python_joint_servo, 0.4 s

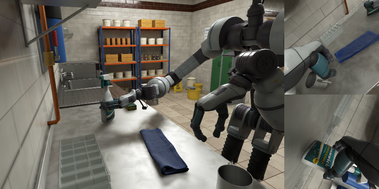R joints 31 50 -41 112 -31 -44 -3, 741 -324 116, 79 -60 -10, 61 79 0, 91, tips 23 0 153, 31 115 155, 6 109 154. L joints 21 25 1 135 32 -104 10, 525 255 148, 0 0 -100, -98 22 0, 32, tips 21 -32 153, 29 -84 154, 6 -85 155. Torso joints 553. Camera 924 668 425, -36 -90 -26, -93 38 -2
right.servo_j([0.537, 0.879, -0.721, 1.961, -0.550, -0.762, -0.058])
right.gripper.move(0.091)
right.move_thumb(0.023, 0.000, 0.153)
right.move_index(0.031, 0.115, 0.155)
right.move_middle(0.006, 0.109, 0.154)
left.servo_j([0.373, 0.444, 0.023, 2.360, 0.555, -1.810, 0.167])
left.gripper.move(0.032)
left.move_thumb(0.021, -0.032, 0.153)
left.move_index(0.029, -0.084, 0.154)
left.move_middle(0.006, -0.085, 0.155)
torso.move(0.553)

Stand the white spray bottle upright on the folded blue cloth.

right.servo_j([0.569, 0.878, -0.758, 2.034, -0.506, -0.808, -0.109])
right.gripper.move(0.076)
right.move_thumb(0.020, 0.031, 0.152)
right.move_index(0.029, 0.095, 0.156)
right.move_middle(0.006, 0.098, 0.154)
left.servo_j([0.373, 0.445, 0.024, 2.361, 0.556, -1.811, 0.167])
left.move_index(0.030, -0.084, 0.155)
left.move_middle(0.006, -0.084, 0.155)
